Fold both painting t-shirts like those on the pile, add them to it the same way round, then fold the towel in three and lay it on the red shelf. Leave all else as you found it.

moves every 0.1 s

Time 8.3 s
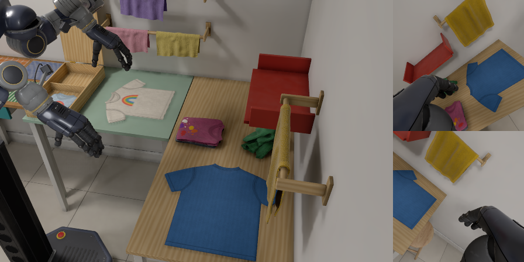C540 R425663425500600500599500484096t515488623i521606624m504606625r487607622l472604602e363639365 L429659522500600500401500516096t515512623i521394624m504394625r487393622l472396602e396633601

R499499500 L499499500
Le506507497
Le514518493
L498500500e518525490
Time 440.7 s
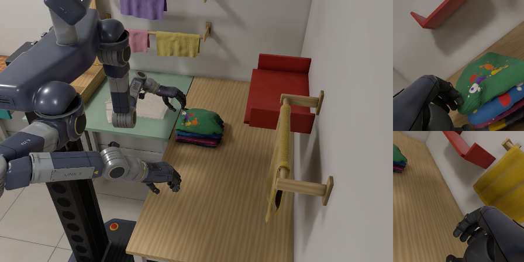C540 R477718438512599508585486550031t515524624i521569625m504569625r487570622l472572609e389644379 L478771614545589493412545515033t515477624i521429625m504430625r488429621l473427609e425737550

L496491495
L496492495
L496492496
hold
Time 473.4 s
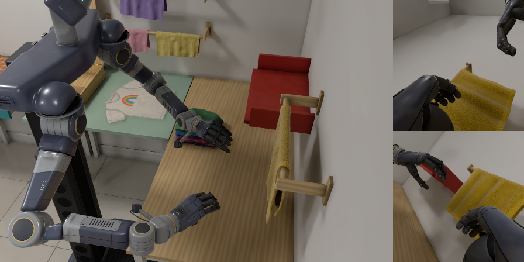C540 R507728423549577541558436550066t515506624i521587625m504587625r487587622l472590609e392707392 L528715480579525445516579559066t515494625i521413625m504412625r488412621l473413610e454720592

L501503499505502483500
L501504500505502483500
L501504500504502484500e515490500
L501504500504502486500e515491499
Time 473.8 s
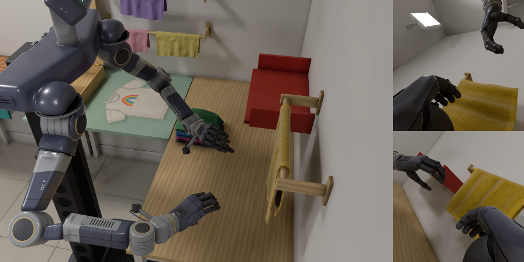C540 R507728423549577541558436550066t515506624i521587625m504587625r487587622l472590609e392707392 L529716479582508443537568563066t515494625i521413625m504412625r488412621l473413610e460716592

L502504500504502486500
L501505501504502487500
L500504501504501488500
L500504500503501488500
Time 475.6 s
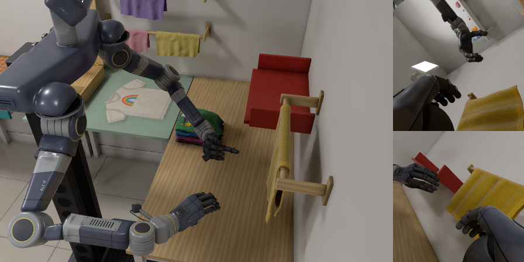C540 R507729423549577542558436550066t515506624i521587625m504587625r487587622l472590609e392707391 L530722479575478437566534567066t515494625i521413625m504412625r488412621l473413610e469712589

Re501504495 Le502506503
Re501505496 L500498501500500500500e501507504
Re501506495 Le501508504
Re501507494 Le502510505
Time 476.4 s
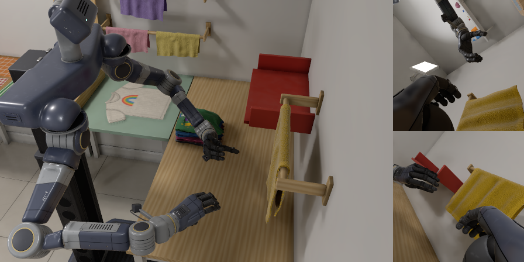C540 R507728423549577541558436550066t515506624i521587625m504587625r487587622l472590609e392714386 L530721479575478437566534567066t515494625i521413625m504412625r488412621l473413610e470721593

Re502509493 Le503513505
Re502509493 Le503513505
Re503509494 Le503513504
Re503509494 Le503512504
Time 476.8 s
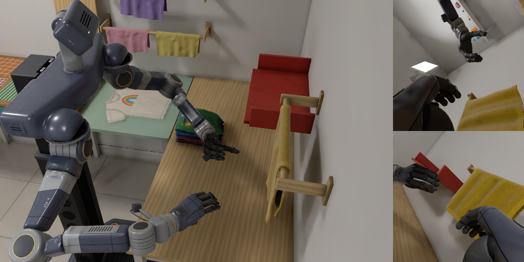C540 R507728423549577541558436550066t515506624i521587625m504587625r487587622l472590609e393718383 L530721479575478437566534567066t515494625i521413625m504412625r488412621l473413610e471727595

Re503509494 Le504512504
Re503509494 Le504513504
Re503508494 Le504512503
Re503507495 Le503511503
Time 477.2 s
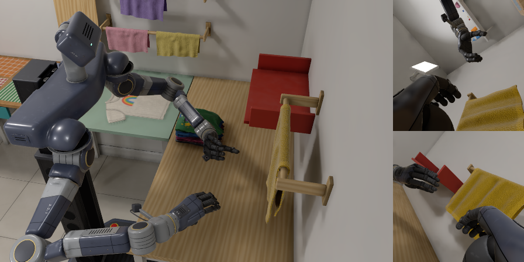C540 R507728423549577541558436550066t515506624i521587625m504587625r487587622l472590609e393721381 L530721479575478437566534567066t515494625i521413625m504412625r488412621l473413610e473732597

Re502506496 Le503509502
R499500500e502505497 L499500501e502507501
Re502504498 Le502506501
Re502504498 L499500501e502505501
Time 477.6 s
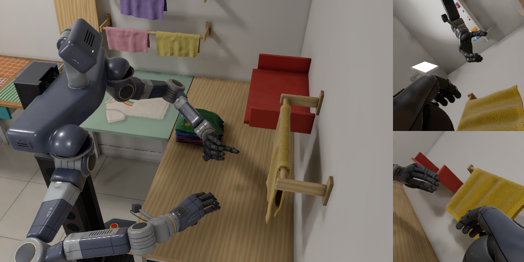C540 R507728422549577541558436550066t515506624i521587625m504587625r487587622l472590609e394723379 L530721479575478437566534567066t515494625i521413625m504412625r488412621l473413610e474736598

R499500501
hold
hold
hold
R501500500498499497500 L500501502
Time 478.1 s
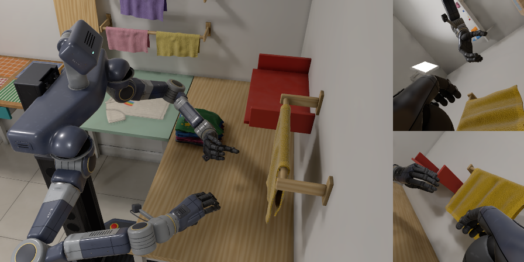C540 R507728422549577542558436550066t515506624i521587625m504587625r487587622l472590609e394724379 L530721479575478437566534567066t515494625i521413625m504412625r488412621l473413610e474736598

R503500500496498494500 L502502502
R503499499495498493500 L503502503
R503499499495498492500 L503502503
R504499499495498491500 L503502503
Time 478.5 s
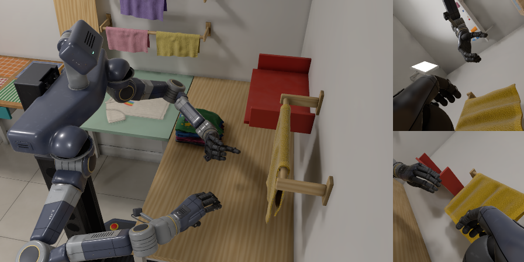C540 R509728422555574538550434556066t515506624i521587625m504587625r487587622l472590609e396728380 L531722480575478437566534567066t515494625i521413625m504412625r488412621l473413610e474736598

R505499499495497491500 L503502502
R505499499494497491500e507507501 L504502502
R505500498493497491500 L505503503
R506500498493497490500 L505502503
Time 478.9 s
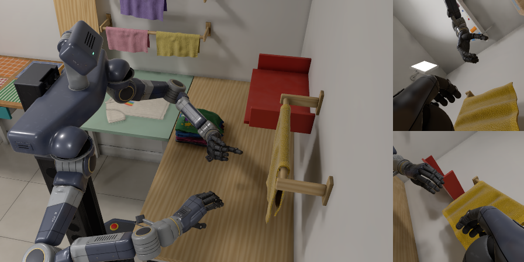C540 R512728420564569534538434565066t515506624i521587625m504587625r487587622l472590609e398732381 L534724480575478437566534567066t515494625i521413625m504412625r488412621l473413610e475736598

R507500499492496489500 L505502503
R508500498492496488500 L506503503
R509500498492496487500 L507504503
R510500498491496487500e512510505 L508504503
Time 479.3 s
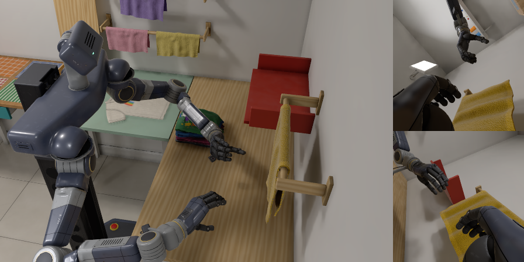C540 R516728419574561530522437574066t515506624i521587625m504587625r487587622l472590609e403738384 L537725481575478437566534567066t515494625i521413625m504412625r488412621l473413610e476735597

R511500499491496486500e513507504 L508503503
R511500498491496486500 L509503503
R511500498490496486500 L509504503
R512501499490495486500 L509504503
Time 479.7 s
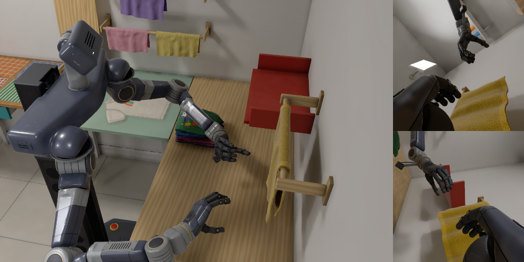C540 R522727418583548527504446584066t515506624i521587625m504587625r487587622l472590609e409741386 L541727482574478437566534567066t515494625i521413625m504412625r488412621l473413610e477734596

R512501498491495485500 L510503503
R513501498491496485500 L510503503
R513501499491496486500e516501502 L509503503
R513501499491496487500 L510503503500499500500
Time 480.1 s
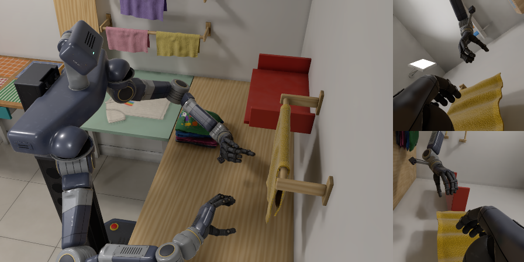C540 R528728417590533528487459590066t515506624i521587625m504587625r487587622l472590609e416744388 L546729483574478437566534567066t515494625i521413625m504412625r488412621l473413610e479734594

R512500499491496487500 L510503502
R512501499491497488500 L510503502
R513501499492497489500 L510503502
R512501500493497489500 L509502502
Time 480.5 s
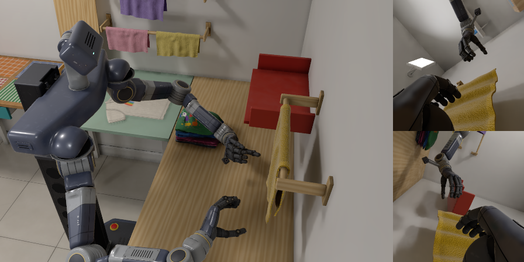C540 R534728416594519529476475594066t515506624i521587625m504587625r487587622l472590609e423744389 L551730484575478438566534567066t515494625i521413625m504412625r488412621l473413610e481733592

R511501500493497490500 L508502502
R510501499494497491500 L508502502e506495494
R510500500494497491500 L508502501
R510500500495498492500 L507502501
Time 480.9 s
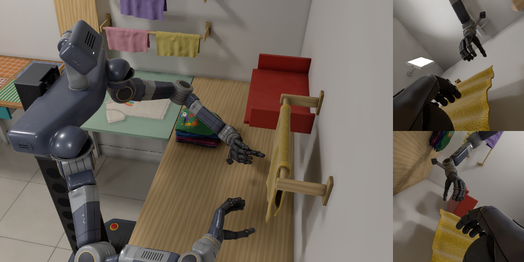C540 R540728416594508533468488594066t515506624i521587625m504587625r487587622l472590609e430743391 L555731484575478438566534567066t515494625i521413625m504412625r488412621l473413610e483732589

R509500500495498493500 L507502502
R508500500495498493500 L506501501
R507500500495498493500e514500506 L505500501
R504500501 L503500502
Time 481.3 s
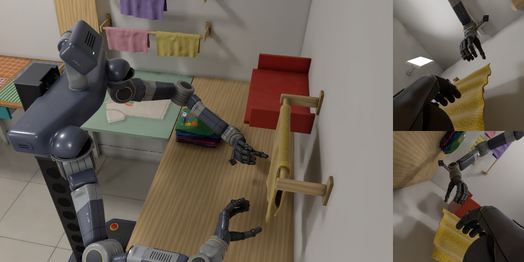C540 R544728415593501535465499593066t515506624i521587625m504587625r487587622l472590609e435742392 L558732484575478438566534567066t515494625i521413625m504412625r488412621l473413610e485732587

hold
hold
hold
hold
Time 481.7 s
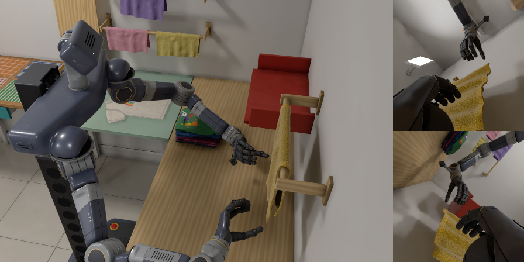C540 R544728416593500536464500593066t515506624i521587625m504587625r487587622l472590609e436742393 L559732485575478438566534567066t515494625i521413625m504412625r488412621l473413610e485732587

hold
R504500503 L504499496
R510500505 L508498492
R514500506 L511497490
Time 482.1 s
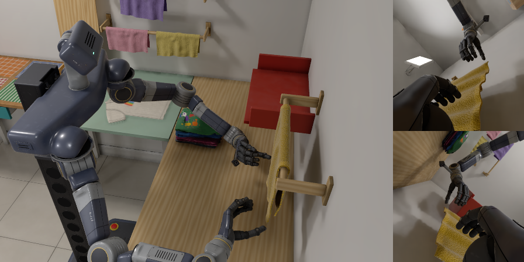C540 R547729417593500536464500593066t515506624i521587625m504587625r487587622l472590609e438741393 L561732482575478438566534567066t515494625i521413625m504412625r488412621l473413610e486731585

R516501507 L514496489
R517501508 L514496487
R516500508 L513496487
R514500507e517498511 L512497489
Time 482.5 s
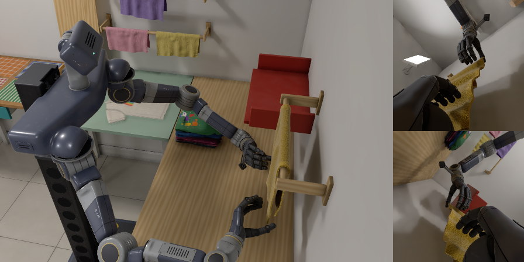C540 R555729419593500536464500593066t515506624i521587625m504587625r487587622l472590609e445739396 L568731476575478438566534567066t515494625i521413625m504412625r488412621l473413610e491730576

R511500506e516501513 L509497492
Re509502509 L504498497
R500499502 L500499500
hold
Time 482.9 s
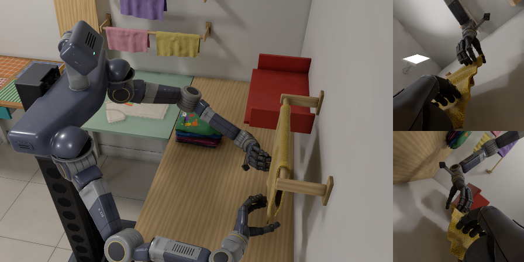C540 R558730421593500536464500593066t515506624i521587625m504587625r487587622l472590609e449740399 L570730475575478438566534567066t515494625i521413625m504412625r488412621l473413610e492729572

hold
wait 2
Rt500506500i500494500m500495500r500495500l500493501 Lt500496500i500505500m500505500r500505500l499501499
Ll499501499
Ri500494500m500495500r500495500l500494500 Lt500496500i500505500m500505500r500505500l499500499
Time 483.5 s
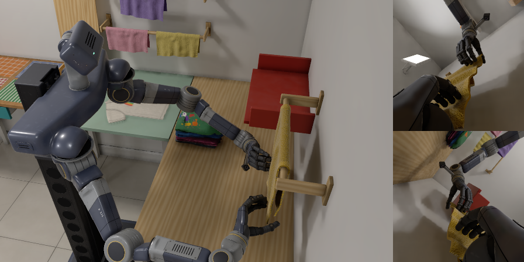C540 R558730421593500536464500593058t515510624i521583625m504584625r487584622l472585609e449740399 L570730475575478438566534567060t515491625i521417625m504416625r488416621l473417611e492729573

Rt500504500i500495500m500495500r500495500l500496500 Lt500496500i500505500m500505500r500505500l499497498
Rt500504500i500495500m500495500r500495500l500496500 Lt500496500i500505500m500505500r500505500l499497498
Rt500504500i500495500m500495500r500495500l500495500 Lt500496500i500505500m500505500r500505500l499494498
Rt500504500i500495500m500495500r500494500l500495500 Lt500496500i500505500m500505500r500505500l499492498
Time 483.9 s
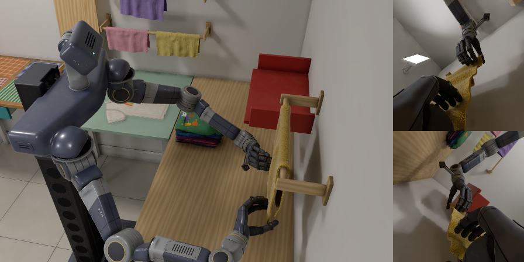C540 R558730421593500536464500593047t515515624i521577625m504578625r487578622l472579609e449740399 L570730475575478438566534567050t515487625i521422625m504422626r488422621l473417611e492729573

Rt500504500i500495500m500495500r500494500l500495500 Lt500496500i500505500m500505500r500505500
Rt500504500i500496500m500495500r500494500l500495500 Lt500496500i500505500m500505500r500505500
Rt500504500i500496500m500495500r500494500l500495500 Lt500496500i500505500m500505500r500505500
Rt500504500i500496500m500495500r500494500l500495500 Lt500495500i500505500m500505500r500505500
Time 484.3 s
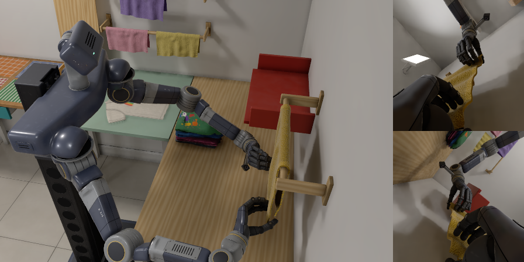C540 R558730421593500536464500593037t515520624i521571625m504572625r487570622l472573609e449740399 L570730475575478438566534567039t515482625i521429625m504428626r488428622l472410609e492729573

Rt500505500i500496500m500496500r500494500l501495500 Lt500495500i500505500m500505500r500505500
Rt500505500i500496500m500495500r500494500l501495500 Lt500495500i500505500m500505500r500505500
Rt500505500i500496500m500496500r500494500l500495500 Lt500495500i500505500m500506500r500505500
Rt500505500i500496500m500495500r500494500l500495500 Lt500495500i500505500m500506500r500505500
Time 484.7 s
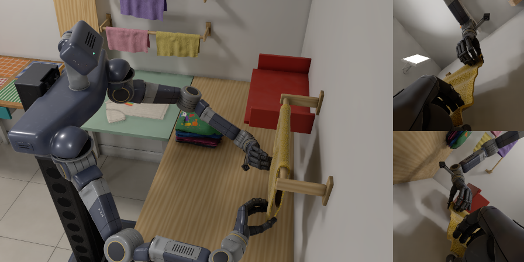C540 R558730421593500536464500593026t515525625i521566625m504566625r487563622l473566609e449740399 L570730475575478438566534567027t515476625i521435625m504435626r488434622l472410609e492729573

Rt500505500i500496500m500495500r500494500l500495500 Lt500495500i500505500m500506500r500505500
Rt500505500i500496500m500495500r500494499l500495500 Lt500495500i500505500m500506500r500505500
Rt500505500i500496500m500495500r500494499l500495500 Lt500495500i500505500m500506500r500505500
Rt500505500i500495500m500495500r500494500l500495500 Lt500495500i500506500m500506500r500505500
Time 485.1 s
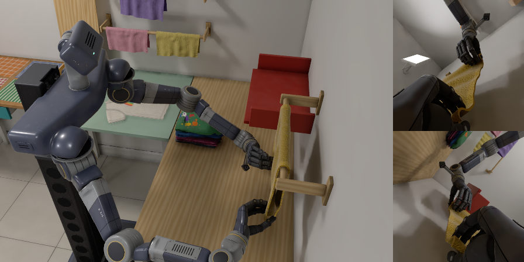C540 R558730421593500536464500593014t515531625i521561625m504560625r487555621l472560609e449740399 L570730475575478438566534567014t515470625i521441626m504442626r488440622l472410609e492729573

Rt500505500i500495500m500495500r500495500l500494500 Lt500495500i500506500m500506500r500505500
Rt500505500i500495500m500495500r500495500l500494500 Lt500495500i500506500m500506500r500505500
Rt500505500i500495500m500495500r500495500l500494500 Lt500495500i500506500m500506500r500505500
Rt499505500i500495500m500495500l500494500 Lt500495500i500506499m500506500r500505500
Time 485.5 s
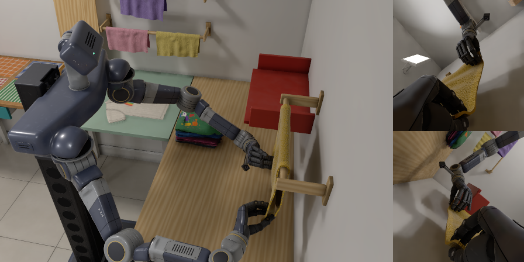C540 R558730421593500536464500593003t515537625i521556626m504553625r487549622l472553610e449740399 L570730475575478438566534567002t515465625i521447626m504449626r488446622l472410609e492729573

Rt500506500i500494500m500495500 Lt500494499i500506498m500504499r500505500
Rt500508500i500493499m500494500 Lt500492499r500505500
Rt500509499i500492498 Lt500490497i499506498m500504498
Rt501519494i499489496m501494497 Lt502477491i498513495m501507496l501501500
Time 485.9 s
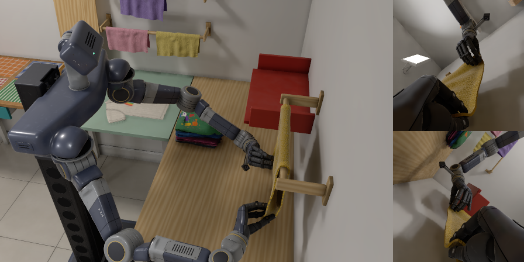C540 R558730421593500536464500593000t514537627i521553626m503550627r487547622l472549610e449740399 L570730474575478438566534567000t515464626i521448626m504451627r488452622l472410609e492729573

Rt503532487i498483493m502490495 Lt504466484i498520491m501511494
Rt505544480i497477489m502487493 Lt505463481i498521490m501512493l500502500
Ll500502501
Lt505464482m501511494l500502501
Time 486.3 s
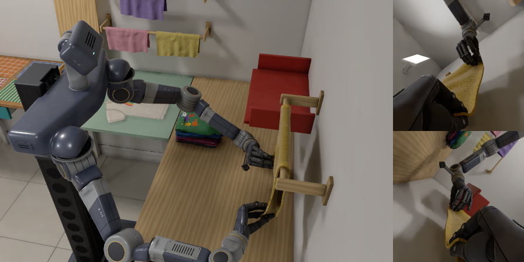C540 R558730421593500536464500593000t513541626i522552626m502550627r487547622l472549609e449740399 L570730474575478438566534567000t515463625i521449626m505452626r488453622l472412609e492729573

hold
Ll500499500
hold
hold
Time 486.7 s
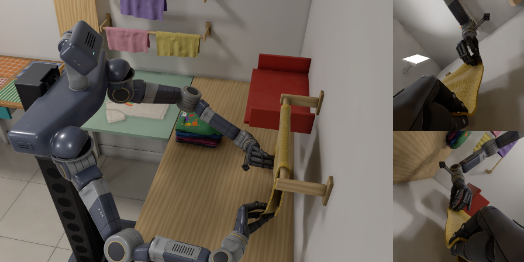C540 R558730421593500536464500593000t513542626i522551626m502551627r487547622l472549609e449740399 L570730474575478438566534567000t515463625i522449626m503453626r488453622l472412610e492729573

hold
hold
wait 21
L498498501
hold
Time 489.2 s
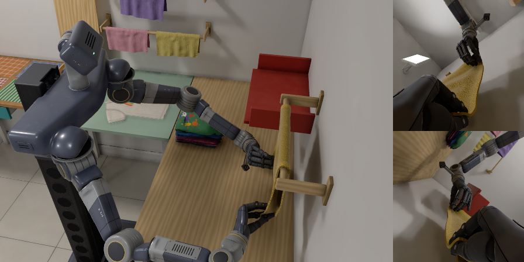C540 R558730421593500536464500593000t513542626i522551626m502551627r487547622l472549609e449740399 L570730474575478438566534567000t515463625i522449626m503453626r488453622l472412610e492729573

hold
hold
R491499503502500502500 L490499502500501502500
R483499504503500504500 L480498504499501505500
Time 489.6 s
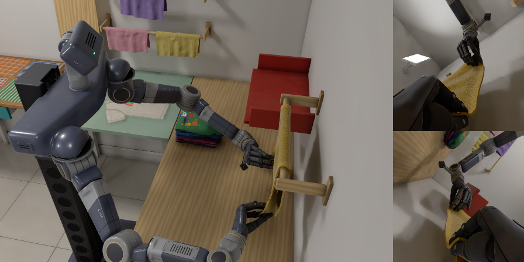C540 R555730421593502536464497593000t513542626i522551626m502551627r487547622l472549609e447741399 L567730475575480437566536567000t515463625i522449626m503453626r488453622l472412610e492729574

R480498504504500505500 L476497505499501506500e492500521
R480498504505500506500 L476497505499501507500
R481499504505500506500 L477498505499501507500
R481499504504500506500 L478499505499501507500
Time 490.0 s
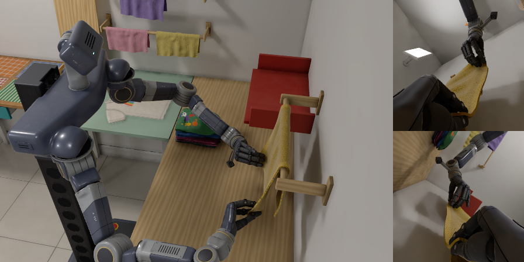C540 R547729423593508536466487593000t513542626i522551626m502551627r487547622l472549609e440746398 L557730477576487436562543565000t515463625i522449626m503453626r488453622l472412610e487730584

R481498504505500507500e486506497 L478498505499501507500
R482498504505500507500 L478498504499502507500
R483498503505500507500 L480498504498502508500
R485499503506500507500 L483498504498501508500
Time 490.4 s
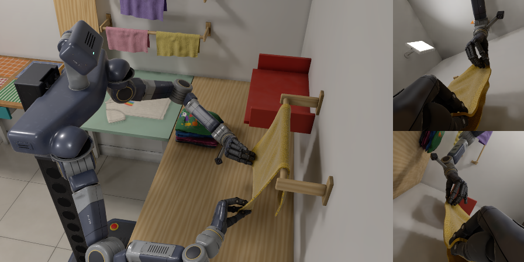C540 R540729424592515536468476592000t513542626i522551626m502551627r487547622l472549609e434749398 L549729479576495435558552563000t515463625i522449626m503453626r488453622l472412610e483732591

R487499503506500508500 L486499503499501509500
R488499503506500508500 L488499503499501509500
R489498503507499508500 L488498503499502509500
R489498502507499509500 L488498503498502510500
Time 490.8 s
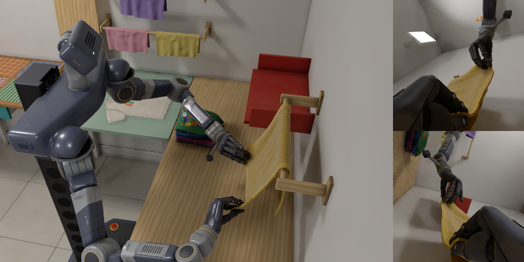C540 R535729425589523539471463588000t513542625i522551626m502551627r487547622l472549609e430751398 L543729480575504433551561561000t515463625i522449626m503453626r488453622l472412610e480732595

R489498502507500510500 L490498503498501511500
R490498502507500510500e493500497 L490498503499501511500
R491498502508500510500e493499497 L490497503499502511500
R491498502508500510500 L491498503498502511500
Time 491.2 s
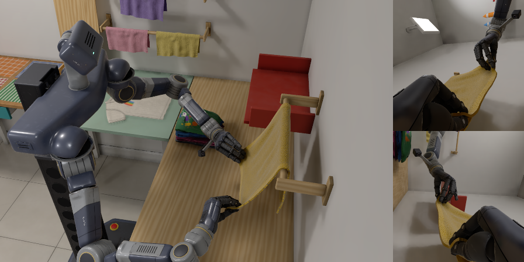C540 R531729426585532542478449583000t512542625i522551626m502551627r487547622l472549609e427752397 L539729481571516432541570559000t515462625i522449626m503453626r488453622l472412610e478730598

R491498502508500511500 L492498503498502512500
R492499502508500511500 L492498503498502512500
R493498502509500511500 L492498502498501512500
R493498501509500512500t507538481 L493498502498501513500
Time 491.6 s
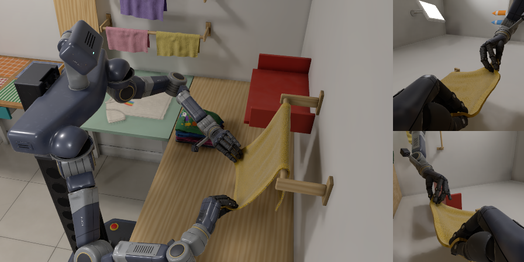C540 R527729427579540547488436576000t512542625i522551626m502551627r487547622l472549609e425752397 L536729481566527429528578556000t515462625i522449626m503453626r488453622l472412610e476729601

R493498501509500512500 L493497503498502513500e502487505
R493498501509500511500 L493498503498502513500
R493498501509500512500e494499497 L493498502498502513500
R492498502509501512500e493498497 L493498502498502514500
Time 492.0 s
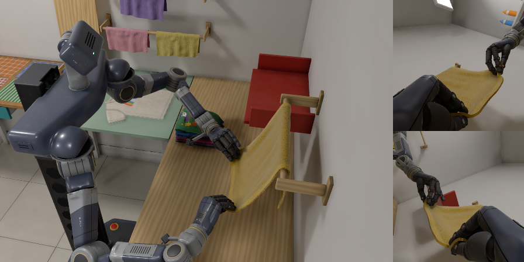C540 R524729427571547553501425566000t512543625i522551626m502551627r487547622l472549609e422753396 L533729482556537426513584553000t515462625i522449626m503453626r488453622l472412610e476724603

R491499502509500512500 L493498503499502513500
R491499501509500512500 L492498503499502513500
R491499502509500512500 L491499503498501513500
R490499502509500511500 L490499503498501513500
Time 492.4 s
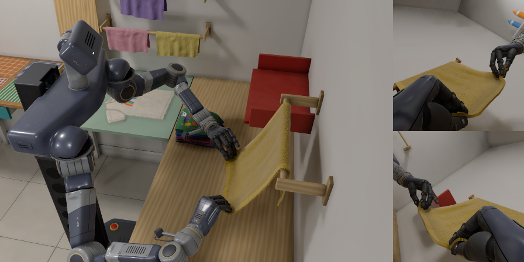C540 R520729428562552560516418555000t512543625i522551626m501551627r487547622l472549610e419753396 L529729483546546424496586551000t514462625i522449626m503453626r488453622l472412610e476719606

R489499502508500511500 L489498503498502513500
R488499502508500511500e490500498 L488498503498502512500
R487499502507500511500 L487499503499502511500
R486499503504500510500 L486499503501502510500
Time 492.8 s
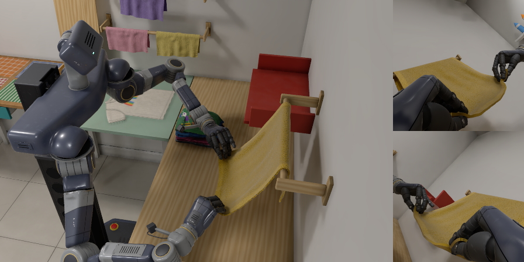C540 R515729429553554565530416545000t512543625i522551626m501551627r487547622l472549610e415753396 L524729484534553422482585550000t514462625i522449626m503453626r488453622l472412610e474715608

R483501504499500508500 L484501504505501508500
R481503504494499506500 L481503503508501505500
R479505505492498506500 L479505503510501504500
R478508505492498506500e484495495 L477507504510501503500
